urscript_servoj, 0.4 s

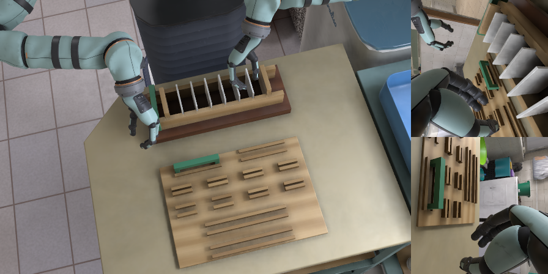R joints 60 64 -64 129 55 -91 64, 479 -200 155, 30 -42 -86, 81 58 0, 26, tips 13 20 105, 18 59 105, 3 59 105. L joints 62 55 -70 139 51 -83 46, 396 78 152, 48 19 -86, -35 94 1, 24, tips 13 -21 105, 17 -57 106, 3 -57 105. Torso joints 256. Base. Camera 974 -102 1232, -39 4 -92, 22 97 -5
servoj([1.0462, 1.1216, -1.1205, 2.2530, 0.9526, -1.5964, 1.1257]) # right
rq_move(172) # right
set_thumb([0.013, 0.020, 0.105]) # right
set_index([0.018, 0.059, 0.105]) # right
set_middle([0.003, 0.059, 0.105]) # right
servoj([1.0798, 0.9609, -1.2158, 2.4328, 0.8838, -1.4481, 0.8003]) # left
rq_move(180) # left
set_thumb([0.013, -0.021, 0.105]) # left
set_index([0.017, -0.057, 0.106]) # left
set_middle([0.003, -0.057, 0.105]) # left
set_torso([0.256])
set_base([0.000, 0.000, 0.0000])

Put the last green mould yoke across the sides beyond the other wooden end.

servoj([1.1527, 0.7130, -1.1676, 2.0122, 1.1416, -2.1315, 1.6143]) # right
rq_move(173) # right
servoj([1.0067, 1.2472, -1.1397, 2.4265, 0.8603, -1.2461, 0.7401]) # left
set_base([0.000, 0.000, -0.0002])
